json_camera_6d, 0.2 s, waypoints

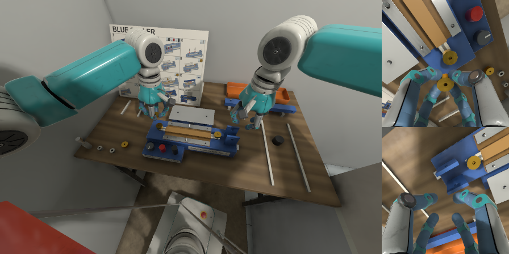R 169 -22 396, 3 57 82, -9 -82 57, 34, tips 0 -24 123, 24 0 123, 0 23 123, -23 0 123. L -127 -45 458, -10 65 75, 4 76 -65, 18, tips 0 15 123, 15 0 123, 0 -17 123, -16 0 123. Base. Head 20 55. Camera 455, 0 -57 -82
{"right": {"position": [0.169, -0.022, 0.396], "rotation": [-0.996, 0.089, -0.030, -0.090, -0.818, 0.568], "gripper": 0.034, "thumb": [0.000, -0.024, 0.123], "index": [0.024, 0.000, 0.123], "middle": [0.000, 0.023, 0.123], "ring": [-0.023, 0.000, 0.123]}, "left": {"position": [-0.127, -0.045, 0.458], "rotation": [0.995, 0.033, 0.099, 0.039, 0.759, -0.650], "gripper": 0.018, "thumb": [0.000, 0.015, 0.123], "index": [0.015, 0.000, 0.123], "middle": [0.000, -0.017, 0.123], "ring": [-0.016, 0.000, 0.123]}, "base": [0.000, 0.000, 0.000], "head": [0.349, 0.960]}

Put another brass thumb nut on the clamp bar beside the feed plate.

{"right": {"position": [0.169, -0.022, 0.395], "rotation": [-0.996, 0.089, -0.030, -0.090, -0.818, 0.568], "gripper": 0.034, "thumb": [0.000, -0.023, 0.123], "index": [0.023, 0.000, 0.123], "middle": [0.000, 0.023, 0.123], "ring": [-0.024, 0.000, 0.123]}, "left": {"position": [-0.113, -0.040, 0.453], "rotation": [0.984, -0.068, 0.164, 0.159, 0.748, -0.645], "gripper": 0.004, "thumb": [0.000, 0.006, 0.118], "index": [0.002, 0.000, 0.116], "middle": [0.000, -0.004, 0.116], "ring": [-0.003, 0.000, 0.116]}, "base": [0.000, 0.000, 0.000], "head": [0.349, 0.960]}
